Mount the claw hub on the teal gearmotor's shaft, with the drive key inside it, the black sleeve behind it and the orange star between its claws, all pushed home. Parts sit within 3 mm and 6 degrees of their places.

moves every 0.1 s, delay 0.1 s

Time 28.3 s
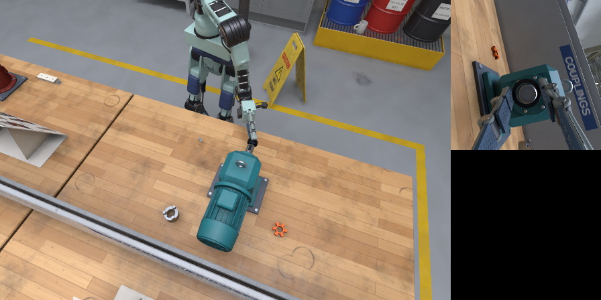C559 R531725399511500401500400500044e508639461

R496500490
R495500487
R494500485
R494500484
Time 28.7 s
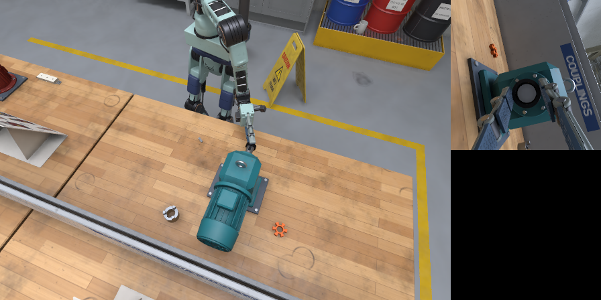C559 R529725395510500401500400500044e507638460

R494500484
R494500485
R495500489
R497500493
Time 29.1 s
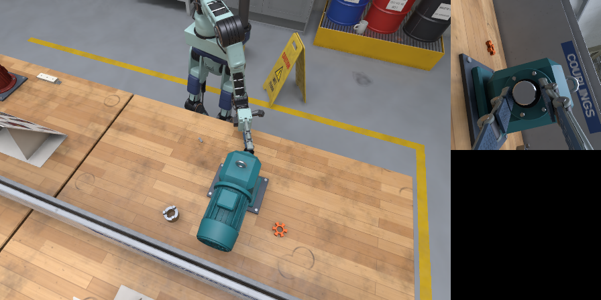C559 R526725387511500401500400500044e504638460

R498500496
hold
hold
R500500499
hold
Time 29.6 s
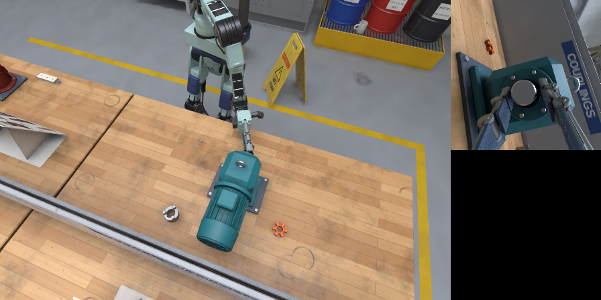C559 R526725387511500401500400500044e504638459

hold
hold
R500500500
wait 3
R500500500500500500512
hold
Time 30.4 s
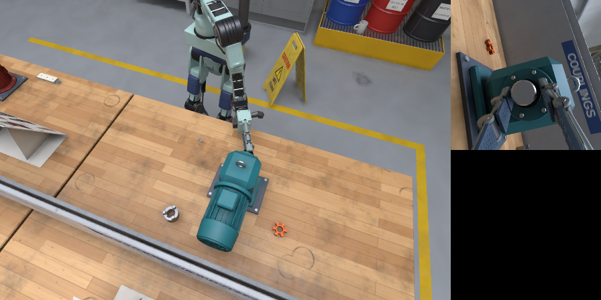C559 R526725387510500401500400500044e504638459

hold
hold
hold
R500500502
R500500506500500500505
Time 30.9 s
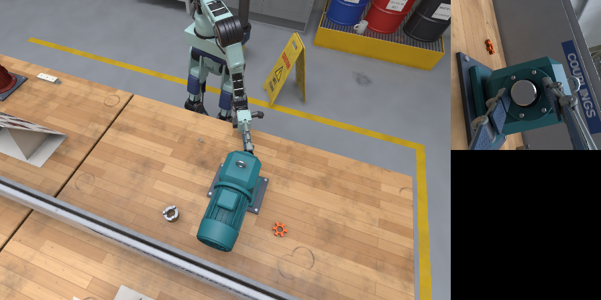C559 R526725387510500401500400500056e504638459

R501500514
R501500521501501500509
R498500525502504498500
R494501526505507496500
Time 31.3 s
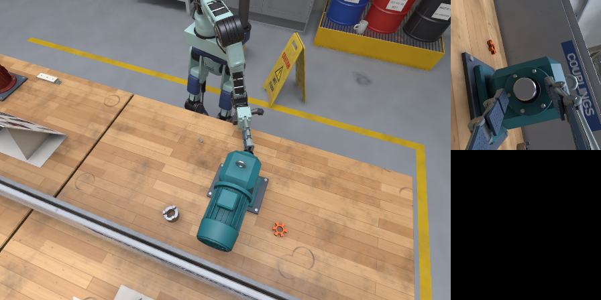C559 R526724394509501400499400499065e504637460

R487502522508511494500
R481502518511515492500
R476503513514517491500
R473504510516519490496
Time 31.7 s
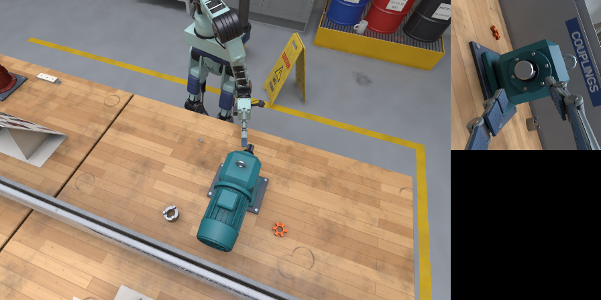C559 R521725403495512401490401488065e501633460

R472505509517519490500
R472506510518517490492
R472507510520515488500
R471508509521514487492
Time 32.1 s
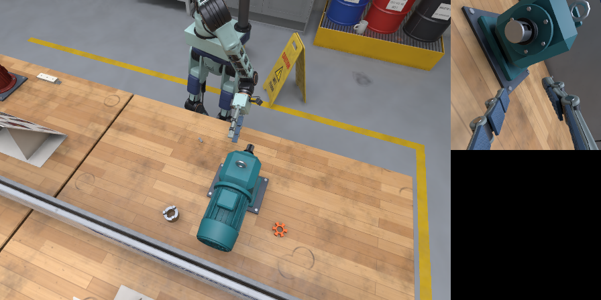C559 R508728408471543414467412467055e485618463

R470509510520512487500
R470509510519509485491
R469508511519507482500
R468508511517506480493
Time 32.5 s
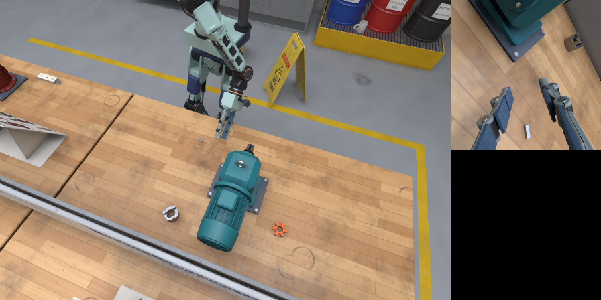C559 R496731412470569434446431452041e471608468

R468508511515505478500
R468508512512504476500
R469507512509503476500
R471506511507503476500
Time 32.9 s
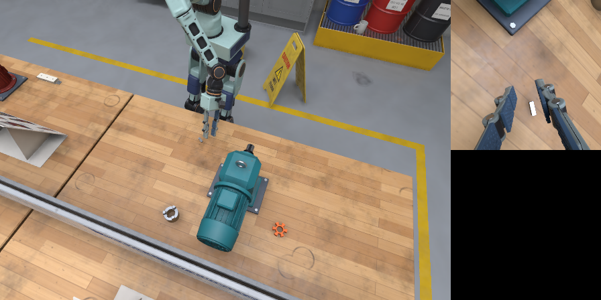C559 R480735417496589455422469445034e444600483

R477506508505504479500
R481505506503503483497
R487503504502502489500
R493502503501502494500
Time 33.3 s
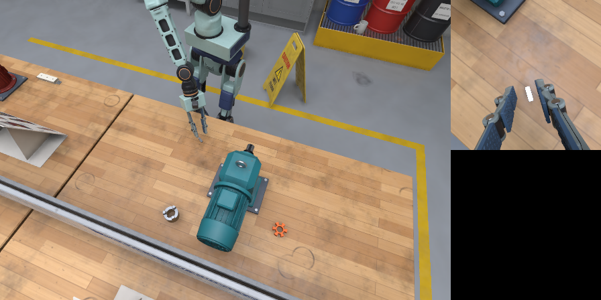C559 R471737420518590460415494447032e435600489

R498501501
R498501500500500499500
R500500500
hold
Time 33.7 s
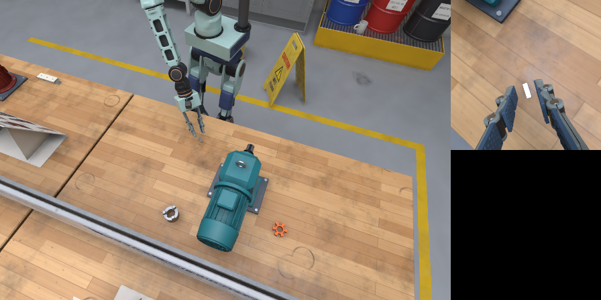C559 R469737420523589461414500449031e434600490

R500501500
R501506499500499500500
R503511498501497500495
R504518496501496500500
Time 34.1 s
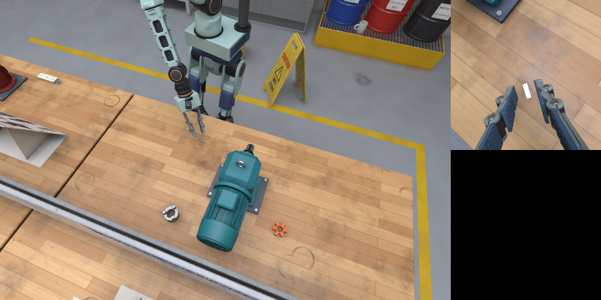C559 R470738420523589461415500448031e433601489

R504522495500496500493
R502521498500497500500
R501515499
R502509499
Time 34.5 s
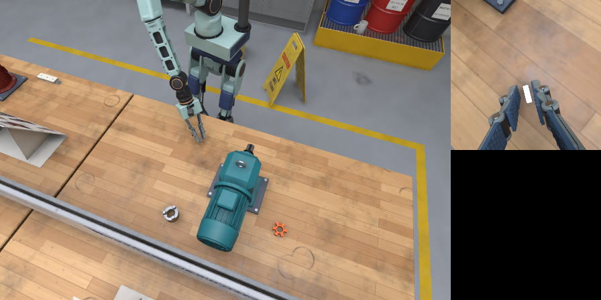C559 R471748419526589463418500443022e429611484

R500505499
R499502500500499500500
R500501500500499500497
hold
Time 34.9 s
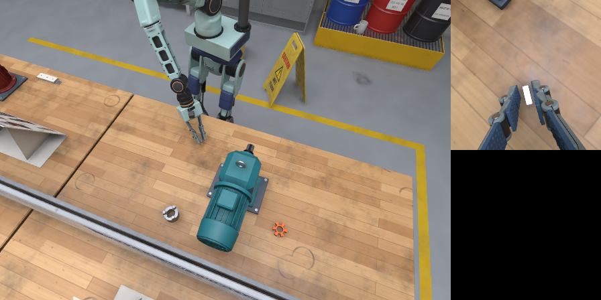C559 R471749419526589463418500443022e428612483

hold
hold
hold
R500499501
R500498501500501500491
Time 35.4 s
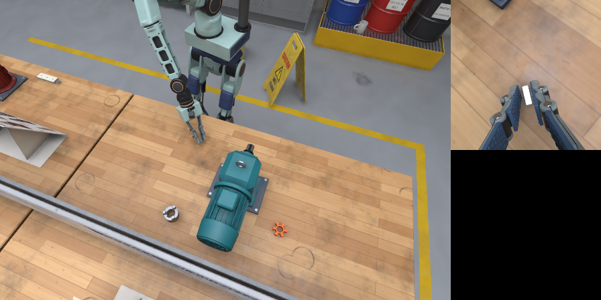C559 R471749419526589463418500442019e428612483

R500498500500501500481
hold
hold
hold
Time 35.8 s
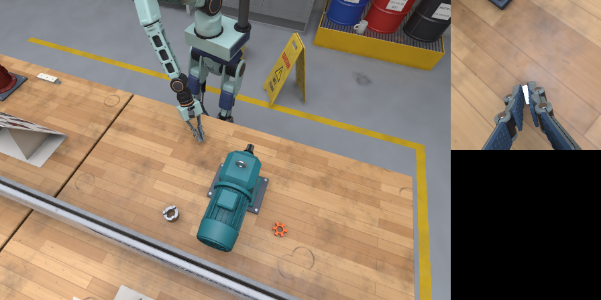C559 R471749419526589463418500443009e428612484

hold
R500499500
R500496500
R501491499
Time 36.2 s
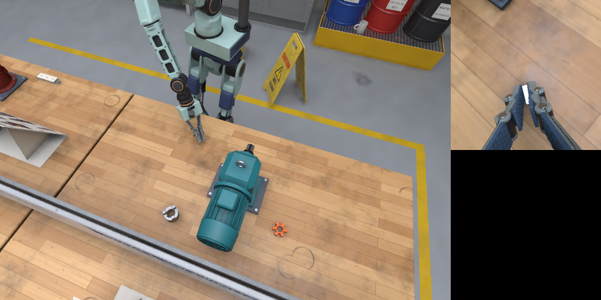C559 R471748419526589463418500443009e428611484

R505484497500502500500
R510478495500505500500
R518472491500509501500
R526468486500514501500
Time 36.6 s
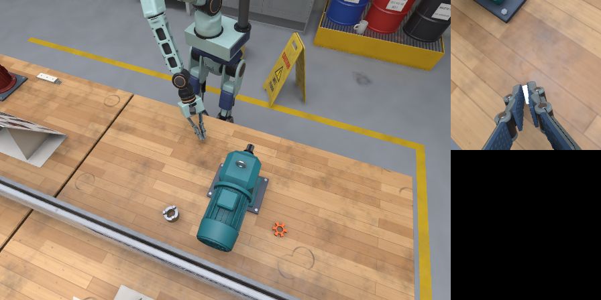C559 R475740417524589462415500448009e434605485

R535468482500517500500
R541469478500520500500
R543468476500522500500e533489494
R543468476499522500500
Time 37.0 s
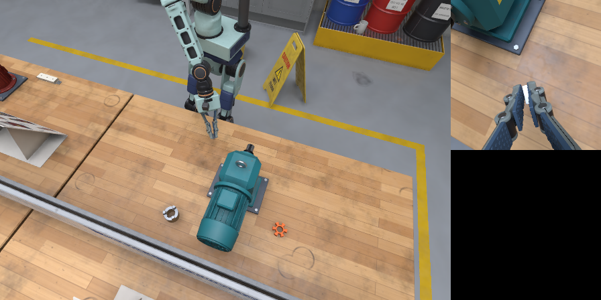C559 R491726409512590457404500473009e449596484

R542467475499522500500
R542469475499521500500
R543475475500521501500
R543482475499520501500
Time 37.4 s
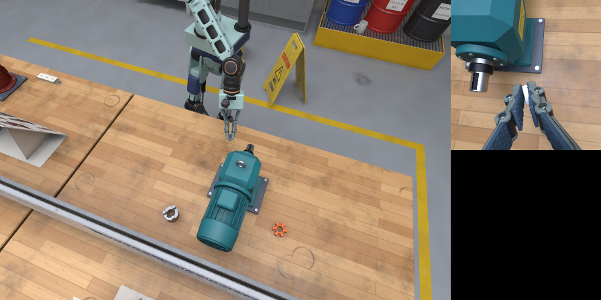C559 R512711397495590456401500511009e467595478

R539491477499517500500
R531496481499514500500
R521500486499510500500
R513502491499506500500
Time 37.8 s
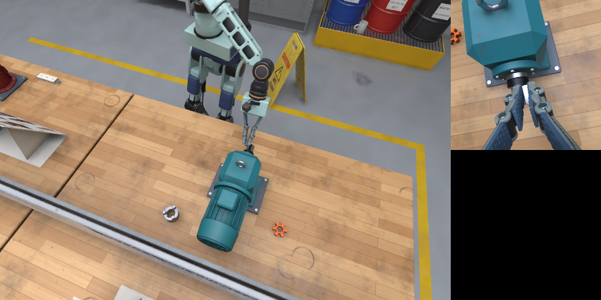C559 R526709389486590458405499531009e479602472

R506501496
hold
R500500500
hold
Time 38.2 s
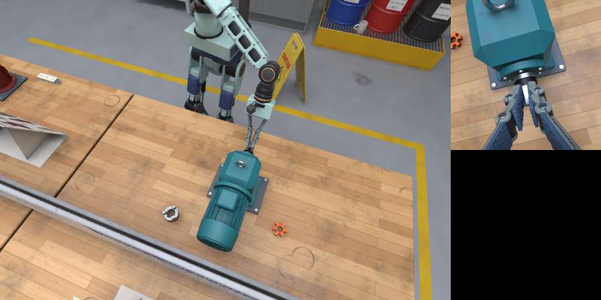C559 R528709388484589458406500535009e483604470

hold
R500502500
R500504501
R501507501
R501509501499499500500
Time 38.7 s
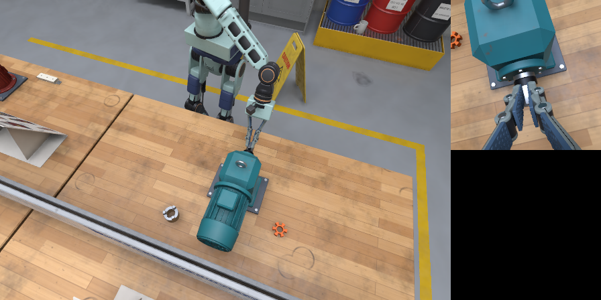C559 R528711388484589458406500534009e483605470

R501508500
R500506500
R500505500
R500505500
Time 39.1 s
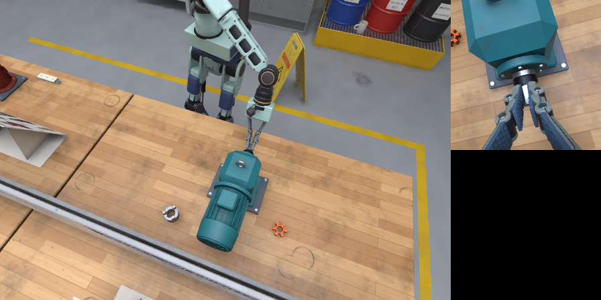C559 R528714388485589457406500534009e483606469

R499504500
R500503500
R500502500
hold
hold
R500500500
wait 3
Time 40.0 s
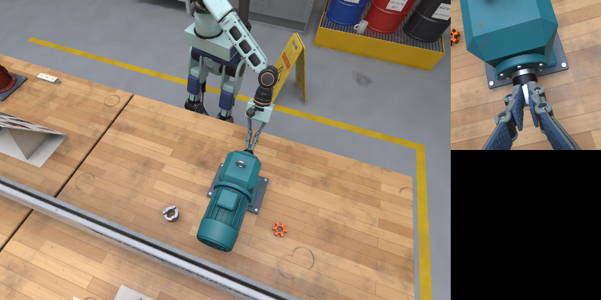C559 R528715388485589457406500534009e484606469

R500500500500500500512
hold
hold
hold
hold
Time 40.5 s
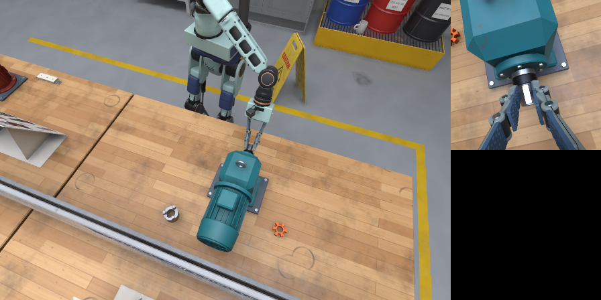C559 R528715388485589457406500534021e484606469

hold
R500497500500500500503
R499493502500500500507
R493488505498498500500
R486484509495496501503
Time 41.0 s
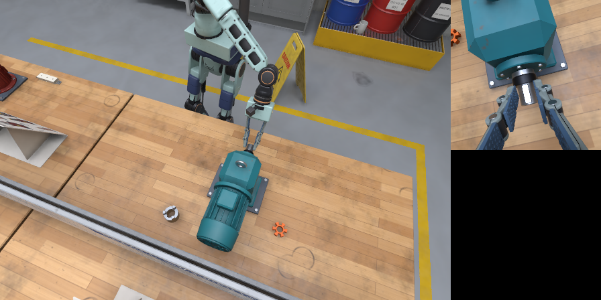C559 R527712389485589456405500532028e482603471

R478483513492493502500
R472485515490491502500
R467491515490490502500
R464496513491490502508
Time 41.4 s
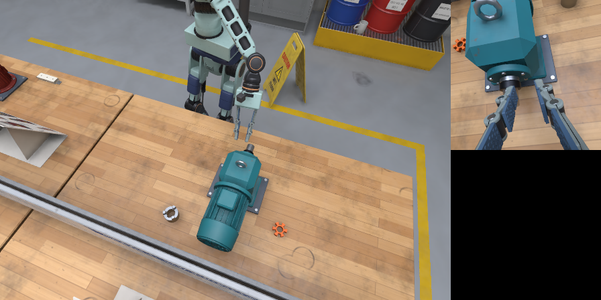C559 R515706395489581442402501520031e477590482

R465502508492491502500
R466505504493491501510
R467508500495491501500
R464509496496491501511
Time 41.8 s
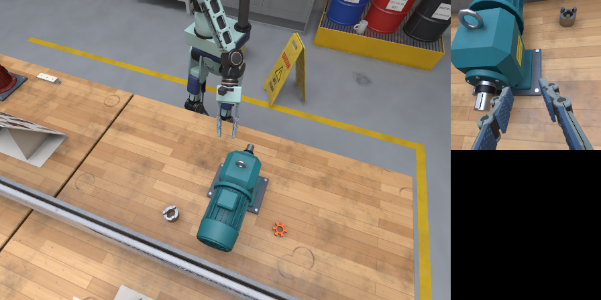C559 R500708397497574432400501506047e468587487

R459512491497490501500
R455514487499489500515
R451514482501489500500
R448514479504488501516
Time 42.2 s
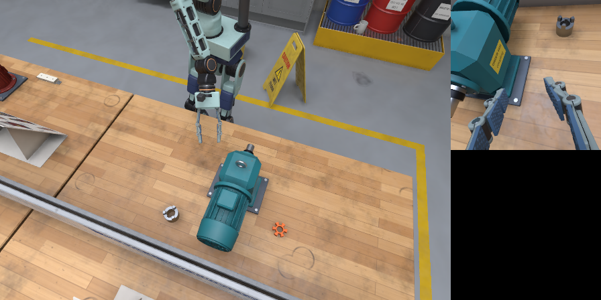C559 R483712393506572431400500492067e453591486

R448513478507488502500
R449512478508489502510
R451511478510490503500
R453510478512490504500
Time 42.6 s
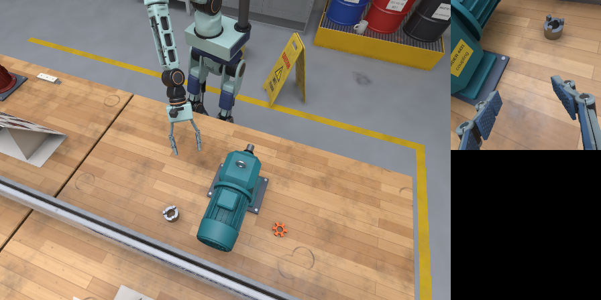C559 R457719382516581443404500473083e443600483

R458509480513490504500
R460510483513492505500
R465508486511494505500
R473507488509495505500
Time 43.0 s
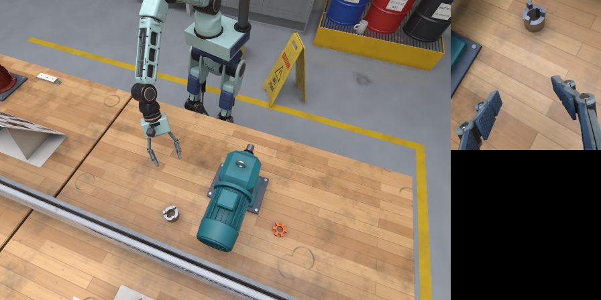C559 R440723374517591462408500460083e447612472

R482505492506496503500
R489503495504498502500
R494501498
R499500499
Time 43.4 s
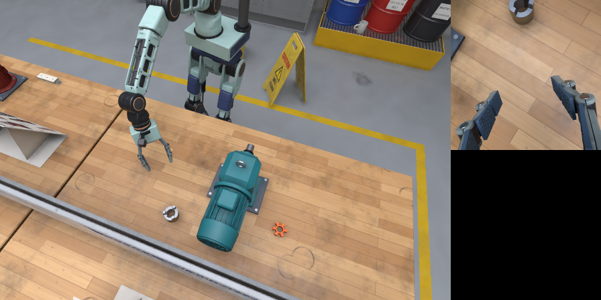C559 R434725371515594470410500456083e447620468

hold
hold
B502502500
B507507501
B515514501
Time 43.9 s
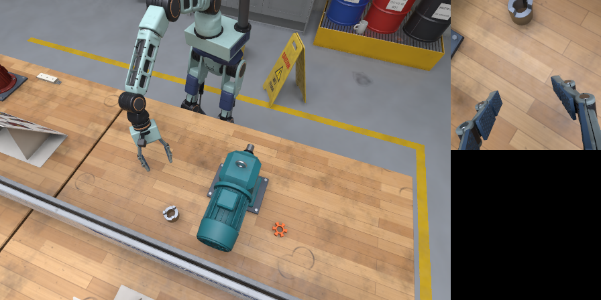C559 R434725371515594469410500456083e448620466

B522520501
B528526502
B531530503
B534533503
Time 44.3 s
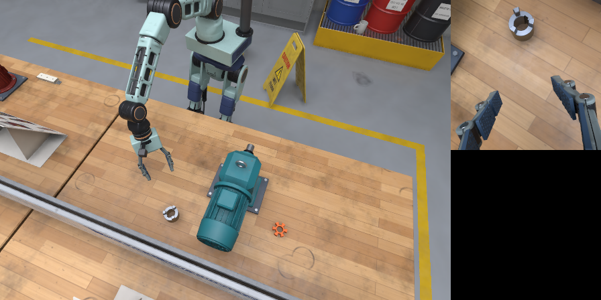C559 R437725359515594469410500456083e450620455

B534533502
B533531502
B530528502
B525523502
